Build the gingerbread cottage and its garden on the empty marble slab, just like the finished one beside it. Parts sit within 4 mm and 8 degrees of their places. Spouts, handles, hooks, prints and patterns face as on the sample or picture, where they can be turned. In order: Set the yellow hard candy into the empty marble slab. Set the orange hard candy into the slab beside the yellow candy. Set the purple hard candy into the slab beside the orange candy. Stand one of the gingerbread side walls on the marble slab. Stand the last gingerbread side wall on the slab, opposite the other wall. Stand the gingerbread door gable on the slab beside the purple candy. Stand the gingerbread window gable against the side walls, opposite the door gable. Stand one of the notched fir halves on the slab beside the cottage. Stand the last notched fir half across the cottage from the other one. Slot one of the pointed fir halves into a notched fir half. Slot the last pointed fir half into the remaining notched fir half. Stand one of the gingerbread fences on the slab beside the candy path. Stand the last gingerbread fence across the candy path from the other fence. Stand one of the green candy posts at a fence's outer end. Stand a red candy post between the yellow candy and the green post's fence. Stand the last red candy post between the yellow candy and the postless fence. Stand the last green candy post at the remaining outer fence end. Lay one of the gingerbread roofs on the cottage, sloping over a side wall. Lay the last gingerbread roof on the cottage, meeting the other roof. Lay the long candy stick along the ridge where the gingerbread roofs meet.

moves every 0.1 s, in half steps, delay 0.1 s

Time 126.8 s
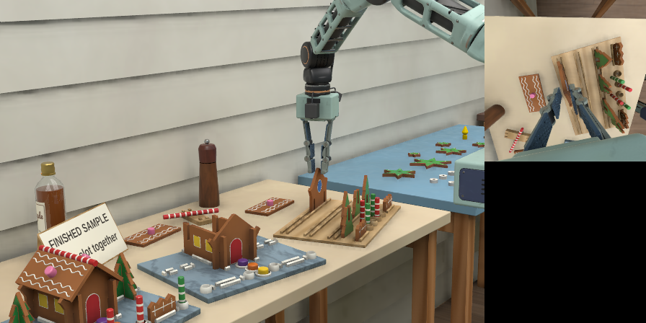C513 R546606718500600501590500456022e572492646

R500516500
hold
hold
hold
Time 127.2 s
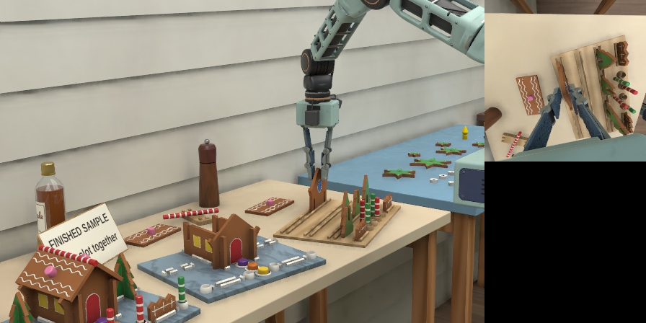C513 R546609718500600501590500456022e572494647

R499500502500500500485
hold
hold
hold
hold
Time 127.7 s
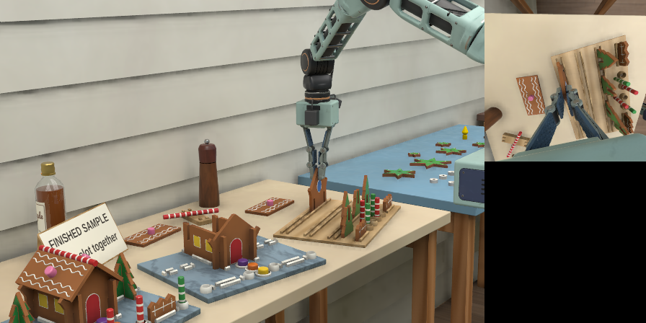C513 R545609719500600501590500456007e572494647

hold
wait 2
R501482498
R498462495
R486440482500502500500
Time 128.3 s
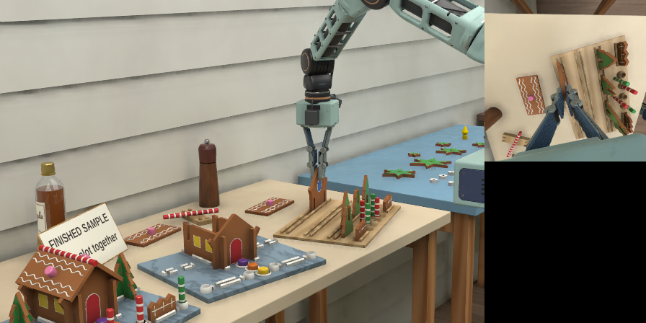C513 R546608719500600501590500456007e572493647

R469432464500504500500
R450448442500508500500
R436472426499512497500
R428486419499514497500
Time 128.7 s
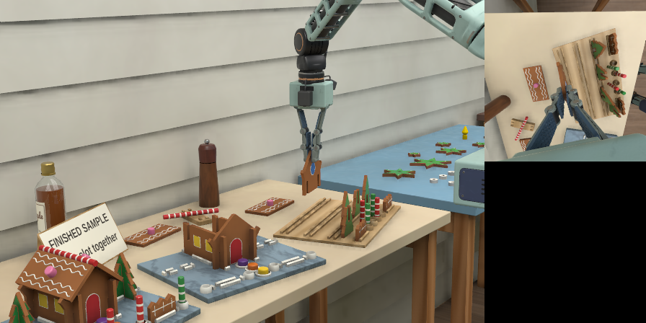C513 R539596711499600501588501453007e571485639

R428488419500514500500
R433486418500514500500
R431486418500512500500
R429488417498512499500
